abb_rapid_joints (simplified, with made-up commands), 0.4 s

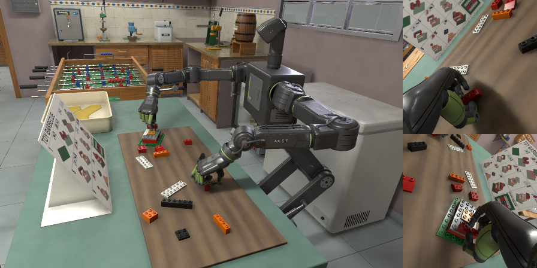R joints 85 20 -81 68 97 -60 -26, 584 -1 57, 2 1 -100, 35 94 2, 4, tips 17 33 106, 19 59 108, 7 45 63, -10 43 56, -22 41 51. L joints 103 96 -109 112 84 -47 5, 413 439 17, 0 -1 -100, -98 21 -1, 15, tips 17 -26 107, 17 -68 107, 7 -43 74, -10 -40 66, -21 -39 60. Torso joints 345. Base. Camera 606 1221 581, -19 -89 -42, -98 19 4
T_ROB_R: MoveAbsJ [84.7,20.0,-80.5,68.1,97.4,-59.8,-25.7], v10, fine, tool0;
T_ROB_R: g_MoveTo 4.0;
T_ROB_R: Set_thumb [16.5,32.8,106.5];
T_ROB_R: Set_index [19.2,58.8,108.5];
T_ROB_R: Set_middle [6.8,44.6,62.7];
T_ROB_R: Set_ring [-9.7,43.0,55.7];
T_ROB_R: Set_little [-21.8,41.3,51.0];
T_ROB_L: MoveAbsJ [102.7,96.1,-109.2,111.7,83.6,-47.1,5.1], v10, fine, tool0;
T_ROB_L: g_MoveTo 14.9;
T_ROB_L: Set_thumb [17.2,-26.0,106.7];
T_ROB_L: Set_index [17.1,-68.3,107.4];
T_ROB_L: Set_middle [6.7,-43.4,74.4];
T_ROB_L: Set_ring [-9.8,-40.1,66.1];
T_ROB_L: Set_little [-21.1,-39.5,59.8];
Set_torso [344.6];
Set_base [0.0,0.0,0.0];

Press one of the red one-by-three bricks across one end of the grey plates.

T_ROB_R: MoveAbsJ [84.3,19.2,-80.5,66.7,97.3,-59.6,-26.4], v20, fine, tool0;
T_ROB_R: g_MoveTo 0.0;
T_ROB_R: Set_thumb [17.0,36.6,104.5];
T_ROB_R: Set_index [19.3,51.7,104.6];
T_ROB_R: Set_middle [6.8,44.7,62.7];
T_ROB_R: Set_ring [-9.9,42.4,56.0];
T_ROB_R: Set_little [-21.4,41.3,51.0];
T_ROB_L: Set_thumb [17.1,-25.4,106.9];
T_ROB_L: Set_index [17.1,-68.0,107.9];
T_ROB_L: Set_middle [6.6,-43.5,74.0];
T_ROB_L: Set_ring [-9.8,-39.9,66.0];
T_ROB_L: Set_little [-20.9,-39.5,59.9];
Set_base [-0.1,0.1,0.0];
